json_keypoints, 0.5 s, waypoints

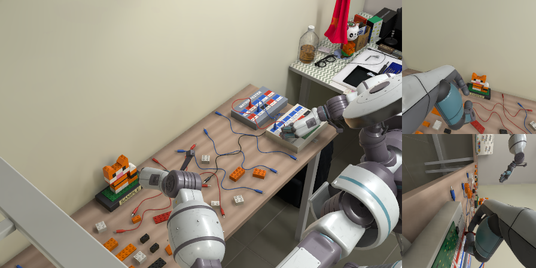R 600 -274 57, 81 6 -59, 0 100 10, 0, tips 24 45 133, 27 70 136, 9 56 79. L 636 400 277, 29 -50 -82, -86 -50 -1, 6, tips 24 -39 133, 26 -77 135, 9 -54 92. Camera -244 1157 1560, 50 -54 -68, -74 -67 -1
{"right": {"points": [503.2, -281.2, 128.2, 599.8, -284.0, 56.5, 599.8, -264.0, 58.4], "thumb": [23.8, 44.6, 133.4], "index": [27.2, 70.0, 136.2], "middle": [8.8, 56.0, 78.6]}, "left": {"points": [601.0, 459.2, 375.2, 625.0, 393.1, 277.1, 647.4, 406.1, 277.3], "thumb": [24.1, -39.4, 133.2], "index": [26.3, -77.2, 135.2], "middle": [8.9, -54.2, 92.3]}}

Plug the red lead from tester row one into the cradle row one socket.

{"right": {"points": [504.6, -282.5, 113.7, 601.1, -285.5, 41.7, 601.1, -265.1, 43.7], "thumb": [27.1, 60.4, 125.4], "index": [30.1, 55.3, 127.3], "middle": [8.8, 56.0, 78.5]}, "left": {"points": [601.4, 459.1, 375.0, 625.5, 393.1, 276.9, 647.8, 406.0, 277.0], "thumb": [24.2, -39.4, 133.2], "index": [26.2, -76.9, 135.1], "middle": [8.9, -54.2, 92.4]}}
